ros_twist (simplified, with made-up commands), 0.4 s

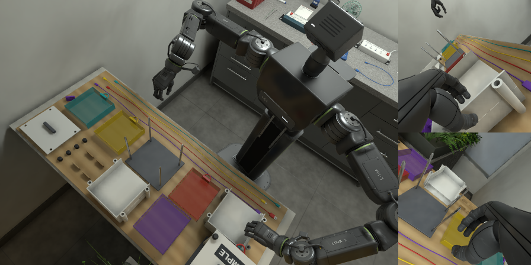R 461 -299 257, 0 -1 -100, 98 18 0, 22, tips 13 22 104, 20 56 105, 5 56 105, -8 34 56, -18 33 50. L 449 301 100, 4 -17 -98, -20 96 -18, 26, tips 12 -20 105, 18 -58 105, 3 -59 106, -10 -59 102, -23 -61 92. Base. Camera 796 209 1010, -40 -34 -85, -79 59 14

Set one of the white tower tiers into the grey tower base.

right_twist: {linear: {x: 0.000, y: 0.000, z: 0.000}, angular: {x: 0.00, y: 0.00, z: 0.00}}
right_gripper: {position: 0.021}
right_thumb: {thumb_x: 0.000, thumb_y: 0.000, thumb_z: 0.000}
right_index: {index_x: 0.000, index_y: 0.000, index_z: 0.000}
right_middle: {middle_x: 0.000, middle_y: 0.000, middle_z: 0.000}
right_ring: {ring_x: 0.000, ring_y: 0.000, ring_z: 0.000}
right_little: {little_x: 0.000, little_y: 0.000, little_z: 0.000}
left_twist: {linear: {x: 0.001, y: -0.002, z: -0.033}, angular: {x: 0.00, y: 0.00, z: 0.00}}
left_gripper: {position: 0.026}
left_thumb: {thumb_x: 0.000, thumb_y: 0.000, thumb_z: 0.000}
left_index: {index_x: 0.000, index_y: 0.000, index_z: 0.000}
left_middle: {middle_x: 0.000, middle_y: 0.000, middle_z: 0.000}
left_ring: {ring_x: 0.000, ring_y: 0.000, ring_z: 0.000}
left_little: {little_x: 0.000, little_y: 0.000, little_z: 0.000}
cmd_vel: {linear: {x: 0.000, y: 0.000}, angular: {z: 0.000}}
